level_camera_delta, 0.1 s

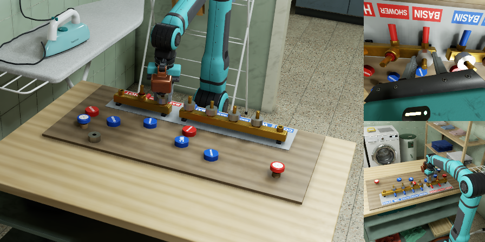R -13 922 1842, 0 100 0, 100 0 -7, 39. Base. Camera 1004, 3 48 88, 100 -6 0

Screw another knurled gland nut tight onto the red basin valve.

R499500499500572500490 B500500500
